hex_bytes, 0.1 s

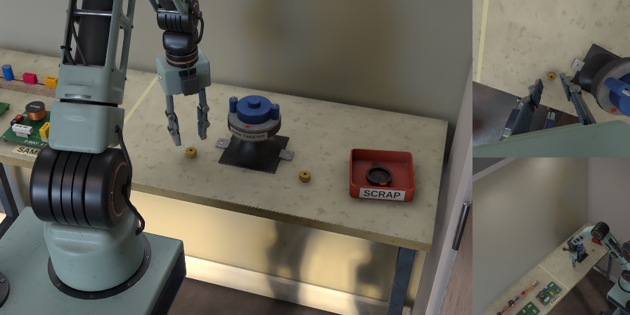R -122 876 1126, 0 100 0, 94 0 35, 45. Base. Camera 944, -2 64 76, 100 2 0

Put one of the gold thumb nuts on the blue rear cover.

80180082C800800800BBF800800800
